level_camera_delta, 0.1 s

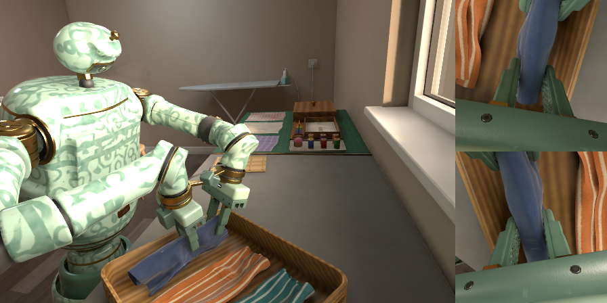R -120 397 559, 5 98 20, 64 12 -76, 27. L -64 395 607, -34 93 -13, -64 -13 76, 26. Base. Camera 454, -3 33 95, 100 8 0

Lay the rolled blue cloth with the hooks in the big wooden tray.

R504508494496500497497 L504508494496500497498 B500500500
